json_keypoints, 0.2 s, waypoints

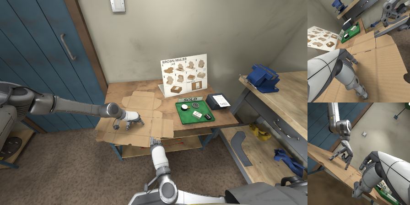R 403 -53 47, 74 3 -67, 67 4 74, 26, tips 15 21 122, 17 80 123, 7 47 80, -11 44 71. L 561 38 16, 1 0 -100, -25 97 -1, 65, tips 9 5 135, 15 -106 136, 7 -47 73, -11 -45 65. Base. Head -9 46. Camera 130 -13 672, 69 -11 -72, -16 -99 0
{"right": {"points": [313.9, -57.0, 127.0, 387.7, -53.7, 29.7, 418.4, -52.0, 64.0], "thumb": [14.9, 21.2, 122.2], "index": [16.9, 80.1, 123.2], "middle": [6.9, 46.9, 80.0], "ring": [-11.1, 43.9, 71.3]}, "left": {"points": [559.5, 38.9, 135.9, 550.0, 79.3, 15.6, 571.4, -2.7, 16.2], "thumb": [9.5, 4.6, 134.6], "index": [15.1, -105.6, 136.1], "middle": [6.8, -47.1, 73.4], "ring": [-10.8, -44.8, 65.2]}, "base": [0.0, 0.0, 0.000], "head": [-0.165, 0.799]}

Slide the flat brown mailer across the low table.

{"right": {"points": [314.6, -57.1, 126.8, 388.4, -53.7, 29.5, 419.0, -52.1, 63.5], "thumb": [14.7, 20.6, 121.9], "index": [16.6, 80.3, 122.9], "middle": [6.8, 46.9, 79.8], "ring": [-11.1, 43.9, 71.4]}, "left": {"points": [559.5, 40.1, 126.2, 550.1, 79.9, 6.2, 570.2, 0.3, 6.3], "thumb": [8.5, 2.1, 135.1], "index": [16.0, -104.5, 136.1], "middle": [6.6, -47.0, 73.2], "ring": [-10.7, -44.8, 65.0]}, "base": [0.1, 0.2, 0.000]}
